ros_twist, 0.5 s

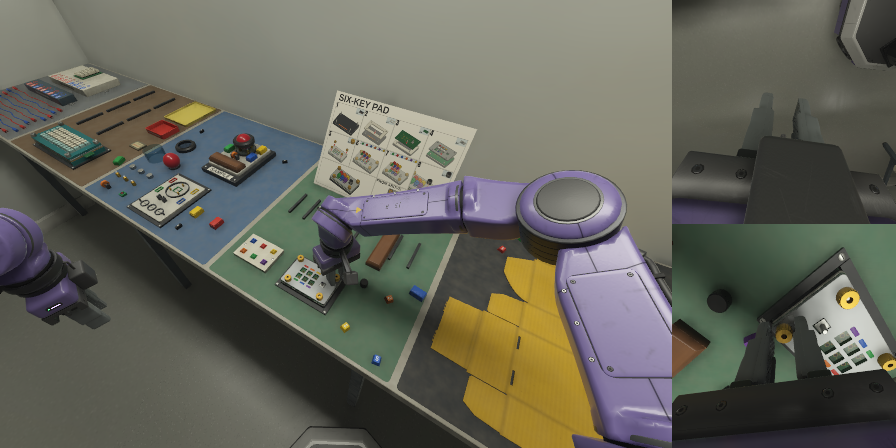R 488 8 37, 0 0 -100, -50 86 0, 23. L 333 440 151, 0 0 -100, -76 -64 0, 24. Base. Camera 128 2 638, 66 1 -75, 2 -100 0

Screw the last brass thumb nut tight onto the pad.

right_twist: {linear: {x: -0.001, y: 0.000, z: 0.000}, angular: {x: 0.02, y: 0.00, z: -1.50}}
right_gripper: {position: 0.011}
left_twist: {linear: {x: 0.000, y: 0.000, z: 0.000}, angular: {x: 0.00, y: 0.00, z: 0.00}}
left_gripper: {position: 0.024}
cmd_vel: {linear: {x: 0.000, y: 0.000}, angular: {z: 0.000}}
